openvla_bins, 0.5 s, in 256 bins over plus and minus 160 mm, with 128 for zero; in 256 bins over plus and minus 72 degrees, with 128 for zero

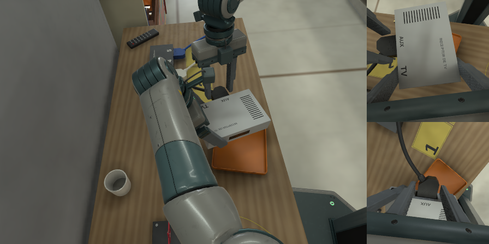R 104 -93 683, 11 64 76, 93 -34 14, 58. L 79 6 646, 51 33 80, 34 77 -53, 121. Camera 712, -7 -54 -84

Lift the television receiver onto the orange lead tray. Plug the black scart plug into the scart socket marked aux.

109 69 114 128 128 128 115 145 137 137 126 115 108 221
